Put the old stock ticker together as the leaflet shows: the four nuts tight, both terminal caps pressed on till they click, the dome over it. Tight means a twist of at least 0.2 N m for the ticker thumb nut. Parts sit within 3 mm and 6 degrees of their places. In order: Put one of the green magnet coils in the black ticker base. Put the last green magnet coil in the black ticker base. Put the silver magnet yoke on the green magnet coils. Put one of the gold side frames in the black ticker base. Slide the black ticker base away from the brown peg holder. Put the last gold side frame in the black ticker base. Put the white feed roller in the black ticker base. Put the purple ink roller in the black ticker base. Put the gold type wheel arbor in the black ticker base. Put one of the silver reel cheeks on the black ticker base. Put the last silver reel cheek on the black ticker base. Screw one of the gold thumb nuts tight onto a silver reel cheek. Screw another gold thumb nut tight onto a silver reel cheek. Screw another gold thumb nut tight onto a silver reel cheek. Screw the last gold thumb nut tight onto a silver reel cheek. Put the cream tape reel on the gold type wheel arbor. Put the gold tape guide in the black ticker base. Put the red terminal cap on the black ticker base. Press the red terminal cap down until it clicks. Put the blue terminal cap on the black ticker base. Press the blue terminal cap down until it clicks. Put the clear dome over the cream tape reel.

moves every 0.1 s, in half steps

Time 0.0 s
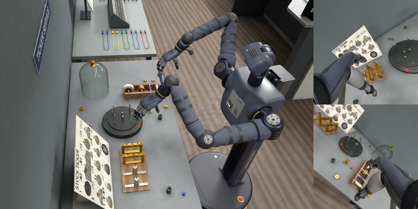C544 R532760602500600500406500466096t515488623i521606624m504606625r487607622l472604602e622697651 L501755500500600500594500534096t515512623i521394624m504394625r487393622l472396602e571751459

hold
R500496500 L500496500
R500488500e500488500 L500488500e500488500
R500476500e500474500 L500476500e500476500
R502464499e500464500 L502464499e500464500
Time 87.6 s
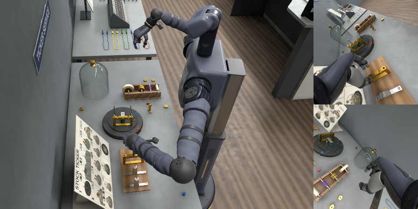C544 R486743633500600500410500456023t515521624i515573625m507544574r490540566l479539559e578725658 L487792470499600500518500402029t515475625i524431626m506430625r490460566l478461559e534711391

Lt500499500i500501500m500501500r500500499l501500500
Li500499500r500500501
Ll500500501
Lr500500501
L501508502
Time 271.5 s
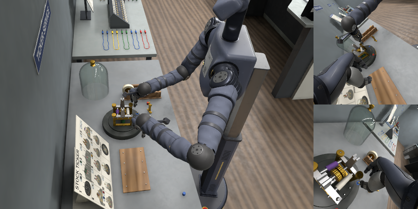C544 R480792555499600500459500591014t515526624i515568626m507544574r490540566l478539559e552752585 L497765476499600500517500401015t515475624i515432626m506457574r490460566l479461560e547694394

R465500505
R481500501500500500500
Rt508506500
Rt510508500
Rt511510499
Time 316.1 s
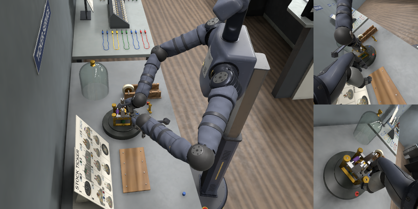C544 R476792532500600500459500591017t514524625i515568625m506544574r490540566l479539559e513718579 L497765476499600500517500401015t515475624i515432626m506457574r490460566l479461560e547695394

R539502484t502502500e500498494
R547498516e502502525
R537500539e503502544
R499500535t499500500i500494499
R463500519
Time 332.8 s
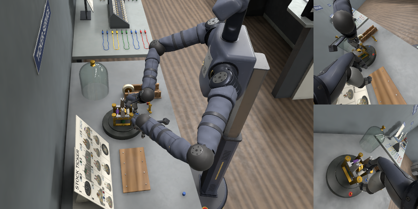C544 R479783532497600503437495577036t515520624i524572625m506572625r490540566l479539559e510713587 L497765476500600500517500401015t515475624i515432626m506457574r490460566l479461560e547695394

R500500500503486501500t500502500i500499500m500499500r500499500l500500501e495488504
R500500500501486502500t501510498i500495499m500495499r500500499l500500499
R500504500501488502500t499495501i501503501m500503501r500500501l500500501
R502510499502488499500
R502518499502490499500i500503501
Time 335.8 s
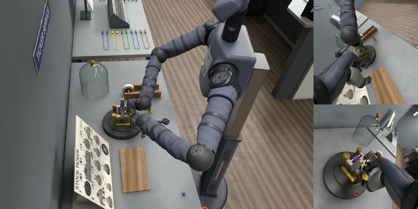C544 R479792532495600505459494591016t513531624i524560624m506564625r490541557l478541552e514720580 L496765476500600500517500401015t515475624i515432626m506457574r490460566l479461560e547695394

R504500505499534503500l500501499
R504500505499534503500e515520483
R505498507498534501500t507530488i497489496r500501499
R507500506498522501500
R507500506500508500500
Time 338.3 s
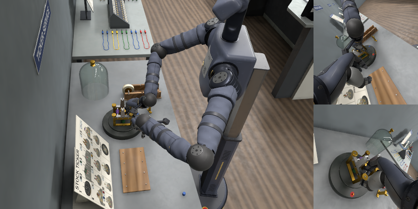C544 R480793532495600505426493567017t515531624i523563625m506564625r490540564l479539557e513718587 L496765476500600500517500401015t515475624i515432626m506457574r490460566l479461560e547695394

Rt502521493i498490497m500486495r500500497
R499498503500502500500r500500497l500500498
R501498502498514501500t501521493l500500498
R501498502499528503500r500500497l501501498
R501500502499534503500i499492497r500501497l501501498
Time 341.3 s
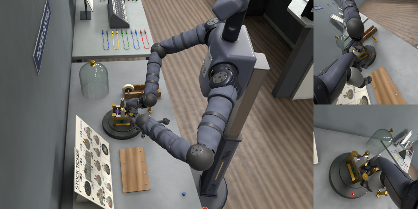C544 R480793532495600504426493567018t515531624i523563625m506565625r490540564l479539557e513718587 L497765476500600500517500401015t515475624i515432626m506457574r490460566l479461560e547694394

Rt502521492i499491497m500489495r500500497l501500497
R499498503500502500500t502520494m500488496r500500497l501501498
R499498503500516500500t502522492i498490497m500486495l501501498
R499498503498528501500t503526490i498488496m499485494r500500497l500500498
R501498504499534503500t503530487i498488496m499484493l500500498
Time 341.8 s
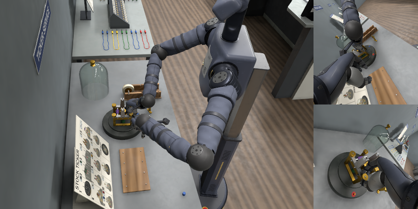C544 R479793532495600504436494577016t514531624i524561624m506564625r490540560l479540554e514719585 L496765476500600500517500401015t515475624i515432626m506457574r490460566l479461560e547694394

R502498506499536503500r500501497l500500498
R504498505499536503500t505531487i497488496m499483493l500501498
R505498507498536501500m499482492r500501498
R507498508498536501500e504508479
R509500507498536501500e504506479
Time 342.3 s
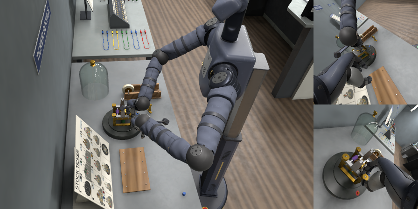C544 R479792532495600504465494593015t512532623i523559624m508565625r490541557l478541552e516723579 L496765476500600500517500401015t515475624i515432626m506457574r490460566l479461560e547695394

R510500509500536500500r500501499l500501499
R512498508500534500500 L503498503
R511500506500522500500t510530487i498491496
Rt512530487m497481491r499502499
hold
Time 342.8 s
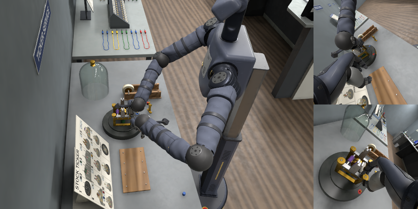C544 R479792532495600504483495598014t510532623i523558624m508565625r490543556l478542551e517724575 L496765476500600500517500401015t515475624i515432626m506457574r490460566l479461560e547694394

hold
R503498503500500500500
Rt513531487i498491497
hold
hold
R501500502500500500500
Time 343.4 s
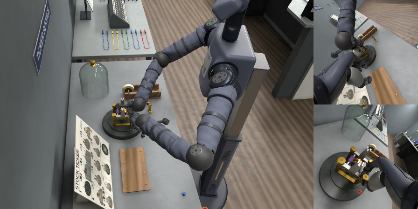C544 R478792532494600504482495598014t512532624i523558624m508565625r490543556l478542551e517724575 L496765476500600500517500401015t515475624i515432626m506457574r490460566l479461560e547694394

hold
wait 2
R500500500500500500500
Rt512531486m497480490
hold
hold
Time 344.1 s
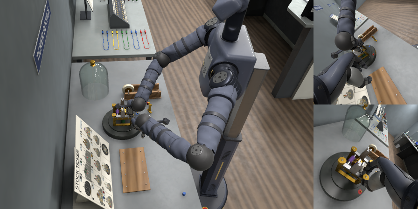C544 R478792532494600504481495598014t514532624i523558624m505565625r490543556l478542551e517724574 L496765476500600500517500401015t515475624i515432626m506457574r490460566l479461560e547694394

hold
R509498505499500496500t506518494i499495498m501489496
R512498508497494493500t500502500i500499500m501499500
R511496506498488494500t499499500i500501500m500501500
R510490504499488496500t499498500i500502500m499503500
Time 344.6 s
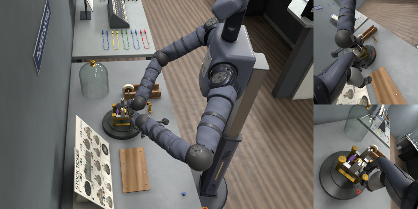C544 R479792532497600502475497597018t515530625i524560625m505565626r490543556l478542551e517723577 L496765476500600500517500401015t515475624i515432626m506457574r490460566l479461560e547694394

R508486503499484496500t499498499i499503500m499504500
R503482503497480497500t499494499i500506500m500507500r500499502l500499501
R501482502497478497500t500490500i500511500m501507500r500498504l500498504
R500480506499476496500t500493500i500509500m502504499r501497505l501497504
R505468535499476498500i500505500m502501500r500499506l501499505
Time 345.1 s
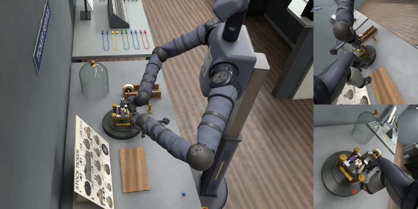C544 R480788533500600500457500590037t514521624i524572625m505574625r490541560l478540554e515721584 L496765476500600500517500401015t515475624i515432626m506457574r490460566l479461560e547694394

R513454566500478500500e492468592
R518452581500480500500r500501503l500500503e497462600
R518456577500482500500t501500501r500500502e504464591
R513466555500486500500r500500502l500500502
R506480532501492497500
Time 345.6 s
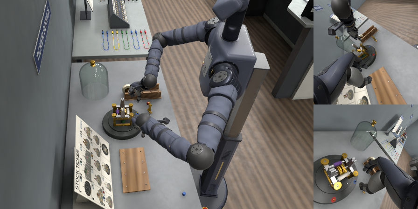C544 R484776551499600500442500581038t515520624i523573625m506573625r490541565l478539558e515712607 L497765477500600500517500401015t515475624i515432626m506457574r490460566l479461560e547694394

R501490514i500501500r500499501l501500501
hold
R500500500500500500500
hold
hold
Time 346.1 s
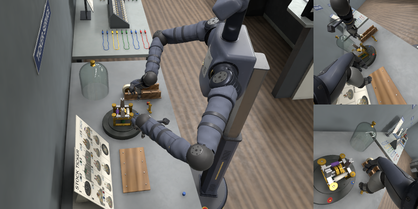C544 R484775553500600500440500580038t515520625i524573625m506573625r490540566l479539559e515711610 L496765476500600500517500401015t515475624i515432626m506457574r490460566l479461560e547694394

Rt500497500i500505501m500496498
Rt499487501i497515502m499483487
Rt500476501i495524501m499473469
Rt500473499i493522499m500476460
Rt500480497i494516496m501488468
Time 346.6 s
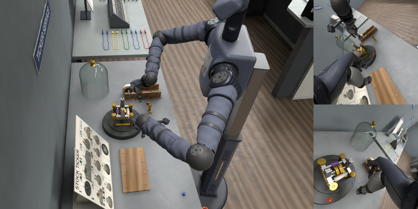C544 R484775553500600500441500580059t515497626i519598626m505546595r490540566l479539559e516711610 L496765476500600500517500401015t515475624i515432626m506457574r490460566l479461560e547694394

Rt500490497m501497483
Rm500499493
Rm500500495
hold
Rm500501498
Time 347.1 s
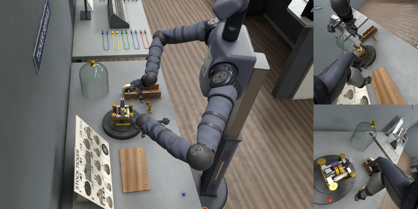C544 R484775553500600500441500580069t515488623i515601625m506543574r490540566l479539559e516711610 L496765476500600500517500401015t515475624i515432626m506457574r490460566l479461560e547694394

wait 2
R501498502t500502501i500501500
R500488504t500515501i500492500
R496480512500502500500t500517501i500489500
R489496541500510500500i500489500
R480520573500518500500t500512500i500489500
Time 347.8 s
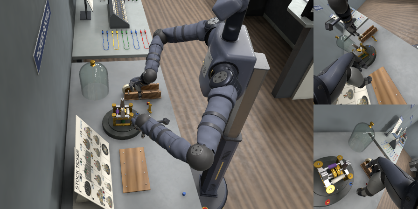C544 R484772555500600500442500581050t515502624i515591625m506544574r490540566l479539559e516710613 L496765476500600500517500401015t515475624i515432626m506457574r490460566l479461560e547694394

R474532592500522500500t500514500i500488500e525496550
R472534597500524500500t500513500i500489500e525492550
R470534598500524500500t500511500i500489500
R472534597500524500500t500501500i500497500
R472534597501524502500t501511498i501487497m500500498r500500498l500500499
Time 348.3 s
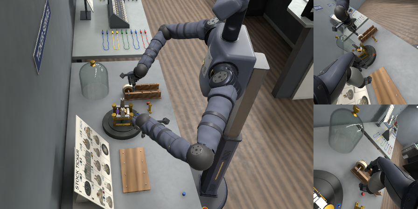C544 R476782583501600500463500593024t515519624i515574626m506544574r490540566l479539559e524710626 L496765476500600500517500401015t515475624i515432626m506457574r490460566l479461560e547694394

R471534595501524502500t500502500i500496500m501500500r500500501l500499500e520496529
R474532590501522502500t500502500m500500501r500500501l500500501
R476526581501520502500t500506499i500494499m500500499r500501500l501500500 L500500500
R484520558500514500500t500500501i500501500m499500500r500501500l500501500
R490510534500508500500t500499501
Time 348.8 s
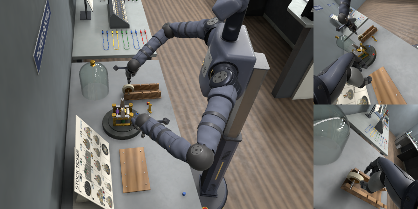C544 R469790606500600500481500598013t515526623i516566624m506543573r490541566l479539559e528710631 L496765476500600500517500401015t515475624i515432626m506457574r490460566l479461560e547694394

R495504515m500500501
hold
Rr500499500l500499500
hold
R503504501
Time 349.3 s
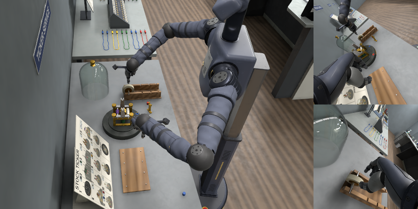C544 R469791608500600500483500598019t515523625i516571625m506543574r490540566l478539560e529710631 L496765476500600500517500401015t515475624i515432626m506457574r490460566l479461560e547694394

R503518501
R502532499
R501544497
R500550500e497518482
R501544502e495514483
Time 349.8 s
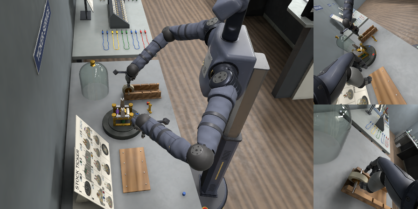C544 R469802608500600500483500598019t515523625i516571625m506543574r490540566l478539560e528714628 L496765476500600500517500401015t515475624i515432626m506457574r490460566l479461560e547695394

R500532500
hold
R502504499
R500500500
Rt500505500i499496500
Rt500513500i500489500
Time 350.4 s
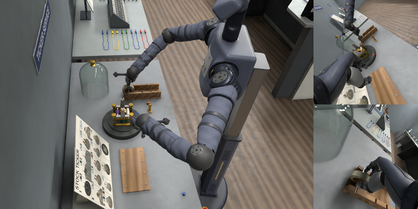C544 R469805608500600500483500598018t515524625i515570625m506543574r490540566l478539560e528716626 L497765476500600500517500401015t515475624i515432626m506457574r490460566l479461560e547694394

Ri500488500
Rt500504499i500496499
Rt501505497i501495497m500500499r500501498l501501499
Rm500500497l501501498
Rt501510498i502491498r500500497
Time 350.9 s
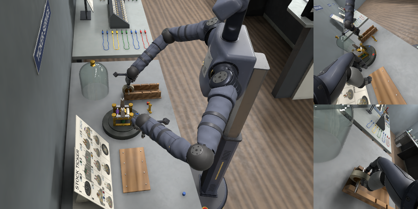C544 R469805608500600500483500598006t515532624i516563624m506544573r490541564l479539558e528716626 L496765476500600500517500401015t515475624i515432626m506457574r490460566l479461560e547694394

Rt500511498i501490499m500500497r500500497l500500498
Rt500512497i501489498m500500497l500500498
Rt500513497i501488497r500501498l500500498
Rt501514496i502487496m500500498r500501498l500501498
Rt501515495i502486495
Rt502516495i503485495m500500498r500501498l500501499
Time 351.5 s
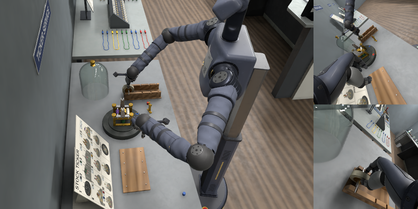C544 R469805608500600500483500598004t515533625i515562625m506544568r490541560l478540555e528716626 L496765476500600500517500401015t515475624i515432626m506457574r490460566l479461560e547694394

R500498500t502517494i503484494l500500499
R500488500
R500474500t502519493i503482493m500501498r499500498l500500498
R500454500t502520493i503481493
R500436500t502521492i503479492m500501498r500501498
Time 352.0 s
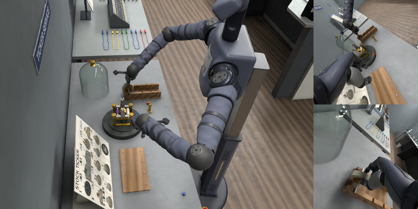C544 R469801608500600500483500598004t515534624i517562625m506544566r490542558l478541553e529714629 L496765476500600500517500401015t515475624i515432626m506457574r490460566l479461560e547694394

R500414500
R501400497t503523491i503477491m500500499r500501499l501501499e499452530
R500396485e491450521
R498400468t503524491i501476490m500500499l500501499
R497416443
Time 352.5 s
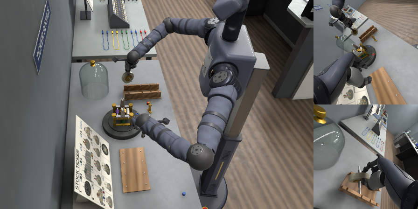C544 R469773605499600500483500598003t512535624i523561626m506545564r490543557l478542552e528703635 L497765476500600500517500401015t515475624i515432626m506457574r490460566l479461560e547695394

R497436417500502500500t508523491m500500499r500500499
R497458400500504500500t510522492
R494474395t511521492i498478490e445494427
R495482392499504498500i498479491e440472421
R495482392t508521492i498479491e443460417
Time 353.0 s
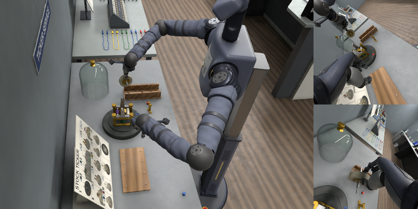C544 R468762578500600500485500599004t516534624i519561626m506545563r490543556l478542551e515700619 L496765476500600500517500401015t515475624i515432626m506457574r490460566l479461560e547695394

R495480392500502500500i499480492e446452409
R496480394500502500500t503521492e452448403
R496484394500504500500t500521492i503481493e464462400
R498494397e478490401
R497524417500502500500e492518415
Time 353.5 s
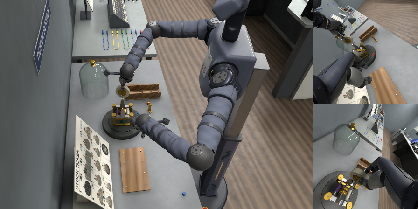C544 R466758549500600501488499599004t520534624i515561625m506545563r490543556l478542551e503690592 L496765476500600500517500401015t515475624i515432626m506457574r490460566l479461560e547694394

R498552441e501532433
R499554470
R501540491t498521492i503480492
R501522502
hold
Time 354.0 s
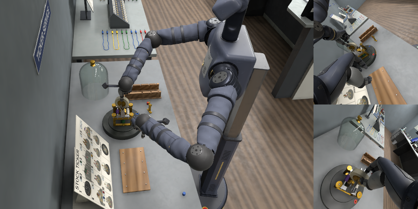C544 R466770541500600501488499599004t519534624i515561625m506545563r490543556l478542551e504697582 L496765476500600500517500401015t515475624i515432626m506457574r490460566l479461560e547694394

hold
Rt499521492i504479491
hold
hold
R503498501500496500500t500523492i504477491
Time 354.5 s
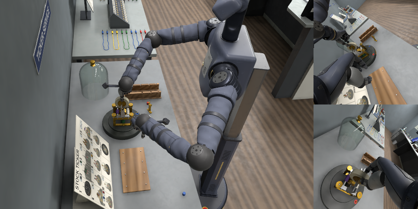C544 R466770541500600500488499599004t517534624i515562625m506545563r490543556l478542551e504697582 L496765476500600500517500401015t515475624i515432626m506457574r490460566l479461560e547694394

R503498501500492500500t500523491i504476490
R503498501500490500500
R502498499502488499500
R504498499502488499500
R504498499501488502500
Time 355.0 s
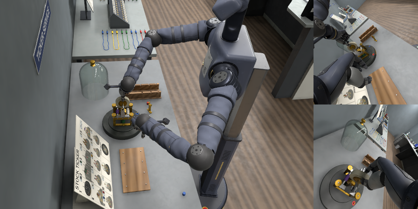C544 R467770541500600501479499598004t516534624i516562625m506545563r490543556l478542551e504696584 L496765476500600500517500401015t515475624i515432626m506457574r490460566l479461560e547694394

R503500501501488502500
R503500501502490499500
hold
hold
hold
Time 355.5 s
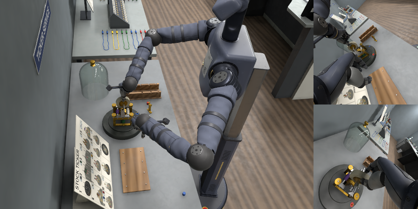C544 R467770541500600502472498596004t516534624i516562625m506545563r490543556l478542551e504696584 L496765476500600500517500401015t515475624i515432626m506457574r490460566l479461560e547694394

R500498500500504500500
R500500500498508501500
R500502500498512501500
R498502501498514501500
R498504501497512499500
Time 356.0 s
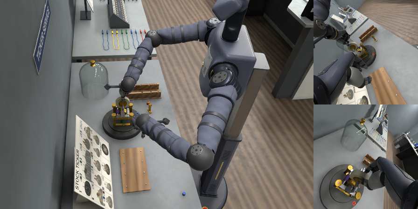C544 R467770541499600501481499598004t516534624i516562625m506545563r490543556l478542551e504697584 L496765476500600500517500401015t515475624i515432626m506457574r490460566l479461560e547694394

R500506500497510499500
R500506500500506500500
R500508500
R500510500
R500510500
